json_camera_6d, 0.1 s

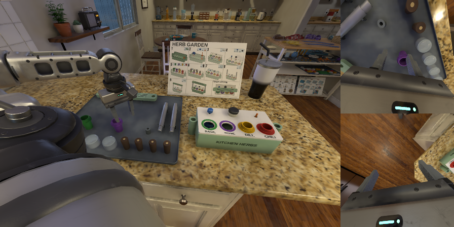R 466 124 0, 0 76 64, -69 -46 55, 110. L -178 8 520, 0 77 64, -78 40 -48, 52. Base. Head 46 40. Camera 435, 0 -77 -64
{"right": {"position": [0.466, 0.124, 0.000], "rotation": [-0.720, 0.447, -0.530, -0.694, -0.465, 0.551], "gripper": 0.110}, "left": {"position": [-0.178, 0.008, 0.520], "rotation": [0.622, 0.503, -0.601, -0.783, 0.401, -0.475], "gripper": 0.052}, "base": [0.000, 0.000, 0.000], "head": [0.804, 0.698]}

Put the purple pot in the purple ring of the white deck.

{"right": {"position": [0.466, 0.124, 0.000], "rotation": [-0.720, 0.447, -0.530, -0.694, -0.464, 0.551], "gripper": 0.110}, "left": {"position": [-0.215, 0.007, 0.526], "rotation": [0.622, 0.505, -0.598, -0.783, 0.399, -0.478], "gripper": 0.052}, "base": [0.000, 0.000, 0.000], "head": [0.804, 0.698]}
